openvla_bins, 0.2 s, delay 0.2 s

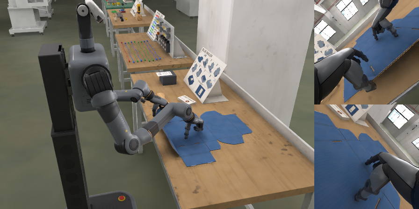R 204 158 1611, 2 87 49, 76 -33 56, 66, tips 17 -12 122, 28 98 126, 6 44 75, -13 40 67. L 32 66 1709, 12 88 46, -99 15 -3, 49, tips 17 -2 123, 28 -91 125, 6 -44 75, -13 -41 66. Base. Camera 907, -1 -89 -46

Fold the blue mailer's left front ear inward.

128 128 127 128 127 127 135 128 128 128 128 128 128 128 128 128 128 128 128 124 126 145 122 141 122 126 128 128 127 128 128 128 128 128 128 128 128 128 128 128 128
